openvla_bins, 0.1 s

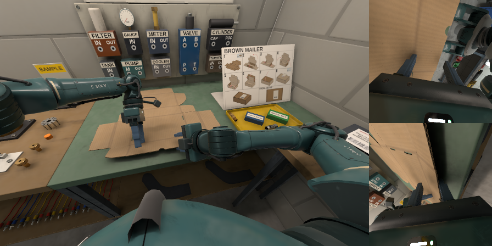R -21 70 464, -52 13 84, 16 99 -5, 39. L -163 69 453, 14 99 7, 17 5 -98, 69. Base. Head -13 42. Camera 396, 0 -74 -67

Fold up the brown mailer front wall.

128 127 130 132 127 129 0 127 131 130 126 128 128 177 128 128 128 128 128
